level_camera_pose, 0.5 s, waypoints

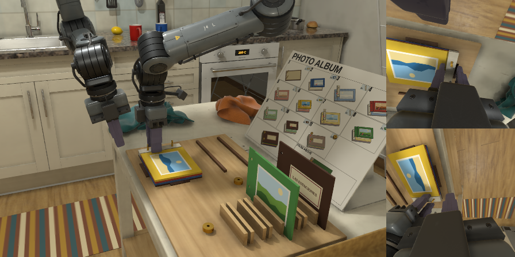R -184 377 797, 19 98 7, -91 21 -36, 0. L -104 422 865, 0 100 0, -37 0 93, 29. Base. Camera 1283, 0 40 92, 100 -1 0
R454594449519598507409521464000 L474606466500600500463500593029 B500500500

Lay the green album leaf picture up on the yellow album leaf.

L480594462500600499453501589024
